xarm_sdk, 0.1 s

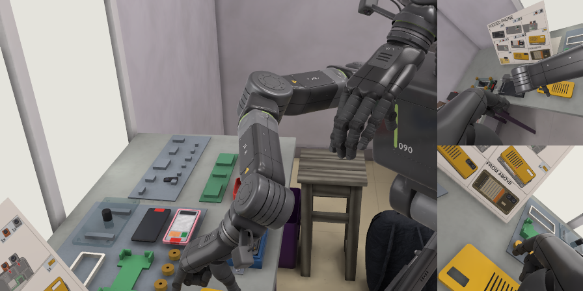R 637 -16 65, -1 0 -100, 71 -70 -1, 69, tips 14 -11 123, 15 104 124, 6 44 74, -10 40 66, -22 38 59. L 398 98 343, 0 0 -100, -100 0 0, 96, tips 15 12 123, 21 -106 124, 4 -106 125, -13 -107 122, -28 -104 102. Base. Camera 915 527 660, -46 -77 -45, -84 54 -7
right.set_servo_cartesian([636.6, -15.7, 65.0, -179.6, 0.0, 45.4])
right.set_gripper_position(614)
right.move_thumb(14.5, -10.8, 123.4)
right.move_index(15.5, 103.7, 124.1)
right.move_middle(6.5, 43.6, 74.2)
right.move_ring(-10.1, 40.4, 66.0)
right.move_little(-21.6, 38.5, 59.3)
left.set_servo_cartesian([397.6, 98.0, 342.5, 179.9, 0.0, -90.0])
left.set_gripper_position(850)
left.move_thumb(15.1, 12.0, 123.1)
left.move_index(21.1, -105.7, 124.2)
left.move_middle(4.0, -106.2, 125.3)
left.move_ring(-12.5, -106.9, 121.5)
left.move_little(-28.1, -104.4, 102.2)
base.move(0.0, 0.0, 0.0)

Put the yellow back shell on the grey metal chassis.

right.set_servo_cartesian([640.1, -13.5, 53.9, -180.1, -0.1, 40.3])
right.set_gripper_position(616)
right.move_thumb(15.2, -10.3, 124.1)
right.move_index(15.5, 104.6, 123.9)
right.move_middle(6.5, 43.7, 73.5)
right.move_ring(-10.1, 40.4, 65.7)
right.move_little(-21.3, 38.5, 59.4)
left.set_servo_cartesian([397.3, 98.0, 342.5, 179.9, 0.1, -90.0])
